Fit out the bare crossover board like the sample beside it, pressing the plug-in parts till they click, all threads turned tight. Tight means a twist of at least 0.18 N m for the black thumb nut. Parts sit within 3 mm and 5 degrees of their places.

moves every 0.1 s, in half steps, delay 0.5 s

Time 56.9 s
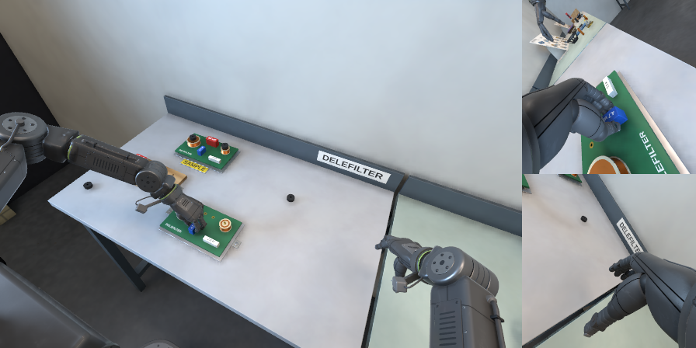C546 R576644319500600500495500600081t513490603i518589604m503590605r489590602l476588586e540596233 L453673361506600502409505541010t512473604i518450605m504450604r491464547l482465543e363600373

L496504501t500501500i499500500m499500500
L496502499t499501500i499499500m497499500
L496500499t499502500i500498500m498498500
L496496499t500502500i500498500m499498500
L496480499t500505500i500493500m499494500r500501502l500500501
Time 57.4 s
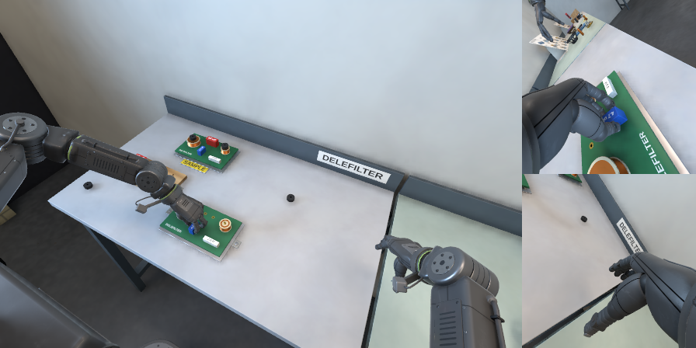C546 R576644319500600500495500600081t513490603i518589604m503590605r489590602l476588586e540596233 L453673361506600502409505541011t511473604i521451605m501450605r491464547l482465543e363600373

L496464501t501504500i499493499m502492500l500501503
L490448508500494500500m504494500r500502506l501502504
L480442518500488500500i500497500r500501503l501501504
L460446542500474500500t501504500i500495500m503496500e454460488
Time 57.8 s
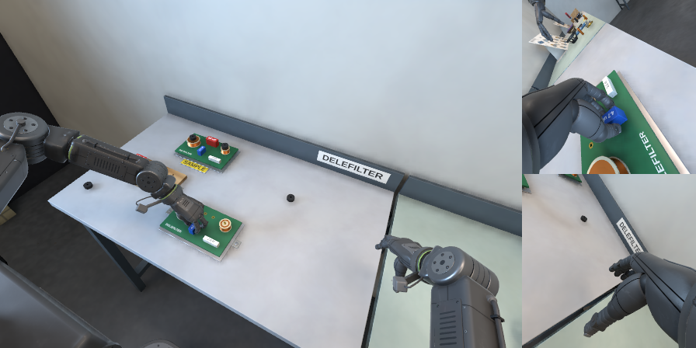C546 R576644319500600500495500600081t513490603i518589604m503590605r489590602l476588586e540596233 L453673361506600502409505541015t511476604i520449606m500448605r491464547l482465543e363600373

L437454570500458502500m502498500r500500502l500500503
L413466597498442502500i500497500l500500501
L395472620498430502500l500500501
L384482632498422502500r500500502l500500501
